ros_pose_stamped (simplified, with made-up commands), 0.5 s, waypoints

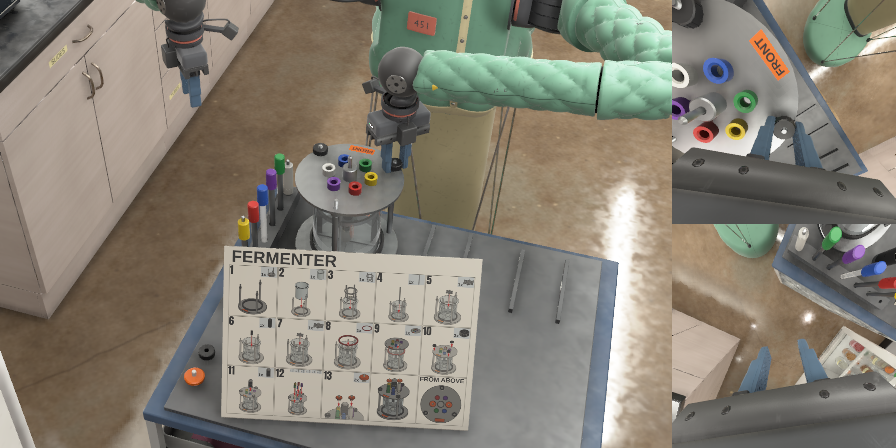R 556 -430 289, 0 0 -100, 78 63 0, 39. L 554 -19 208, 0 0 -100, -62 78 0, 26. Base. Camera 1897 185 1304, -71 -17 -68, -25 97 2
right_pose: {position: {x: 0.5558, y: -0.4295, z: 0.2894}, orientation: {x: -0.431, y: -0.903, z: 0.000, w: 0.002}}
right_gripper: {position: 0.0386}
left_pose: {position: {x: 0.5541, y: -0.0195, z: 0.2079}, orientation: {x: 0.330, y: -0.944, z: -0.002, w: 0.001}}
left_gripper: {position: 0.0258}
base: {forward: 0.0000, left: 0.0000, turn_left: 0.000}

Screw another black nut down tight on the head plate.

right_pose: {position: {x: 0.5555, y: -0.4293, z: 0.2896}, orientation: {x: -0.430, y: -0.903, z: 0.000, w: 0.001}}
left_pose: {position: {x: 0.5542, y: -0.0197, z: 0.2076}, orientation: {x: -0.199, y: -0.980, z: 0.002, w: 0.000}}
left_gripper: {position: 0.0000}
